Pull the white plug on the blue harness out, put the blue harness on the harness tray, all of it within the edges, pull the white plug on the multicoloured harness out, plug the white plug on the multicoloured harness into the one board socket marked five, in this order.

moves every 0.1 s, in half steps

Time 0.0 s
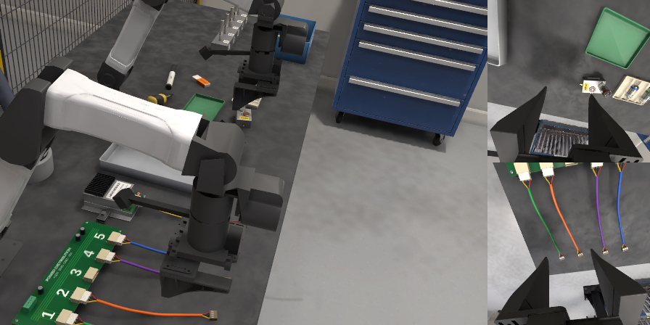C536 R493659389499600501518499598075 L518661534499600499516502599075

R500500500500500500467
R486502515499506506500
R464504541499512513500
R440512576502518524500
R420524613505520534500
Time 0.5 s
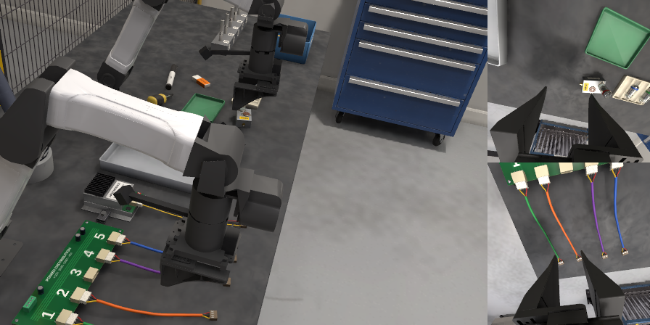C536 R490661394493600502520499598042 L518661534499600498516502599075

R409532639508520542500
R408540650506520548500
R407544647503518549500
R409544636501516549500
R418546614499514544500
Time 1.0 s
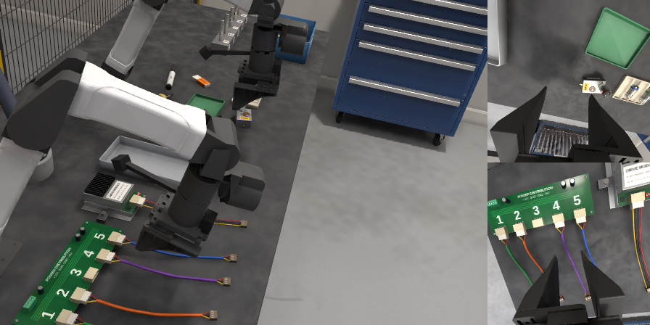C536 R476668418470595505523503597042 L518661534499600498516502599075

R431544587499512537500
R452532557498510527500
hold
hold
R492510509
